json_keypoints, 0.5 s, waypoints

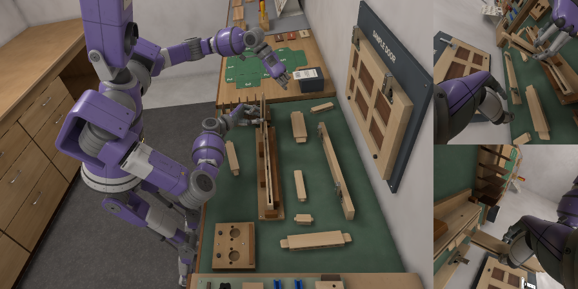R 471 180 177, 98 1 -20, 1 100 7, 21, tips 15 28 124, 23 64 125, 6 64 125, -10 44 55. L 567 306 233, 37 19 -91, -36 93 5, 19, tips 15 -23 125, 15 -71 125, 6 -44 74, -10 -40 66. Base. Camera 502 -754 908, -18 72 -67, 98 8 -19
{"right": {"points": [353.3, 178.5, 200.5, 470.8, 159.3, 175.1, 471.0, 199.8, 177.9], "thumb": [15.0, 28.2, 123.9], "index": [22.9, 63.7, 125.3], "middle": [5.9, 64.2, 125.0], "ring": [-10.3, 43.6, 55.4]}, "left": {"points": [522.5, 283.5, 342.5, 559.6, 324.5, 234.3, 573.7, 288.3, 232.4], "thumb": [14.9, -23.2, 124.7], "index": [15.3, -70.5, 125.2], "middle": [6.4, -43.8, 74.5], "ring": [-9.9, -40.4, 66.1]}, "base": [0.0, 0.0, 0.000]}

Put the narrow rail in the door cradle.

{"right": {"points": [355.0, 173.5, 192.5, 474.4, 165.7, 176.5, 473.4, 191.8, 177.6], "thumb": [16.5, 54.3, 114.9], "index": [21.2, 48.9, 120.3], "middle": [5.1, 50.5, 118.9], "ring": [-10.3, 43.6, 55.3]}, "left": {"points": [522.5, 283.4, 342.6, 559.5, 324.5, 234.3, 573.7, 288.1, 232.4], "index": [15.2, -70.8, 125.6], "middle": [6.3, -43.9, 74.7], "ring": [-9.8, -40.4, 66.2]}}
